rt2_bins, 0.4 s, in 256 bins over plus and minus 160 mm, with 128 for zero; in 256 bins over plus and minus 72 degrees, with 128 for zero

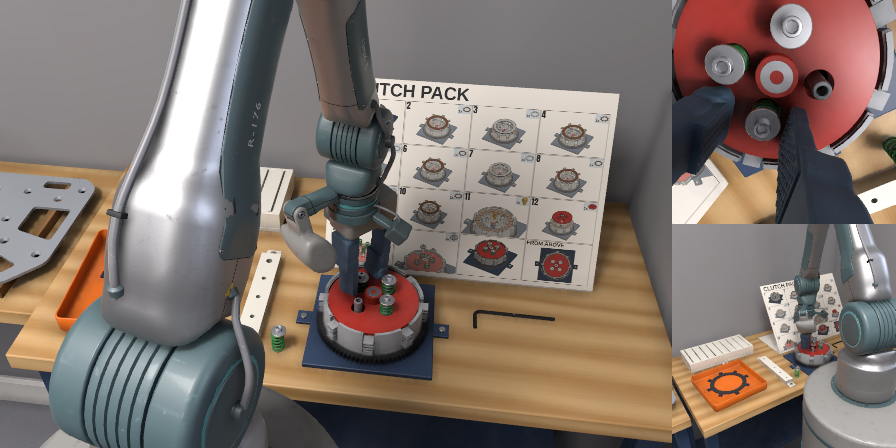R 429 13 72, 0 0 -100, -89 46 0, 34. Camera -203 -259 754, 70 33 -64, 43 -90 0

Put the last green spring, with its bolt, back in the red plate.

0 103 145 156 128 128 106 159
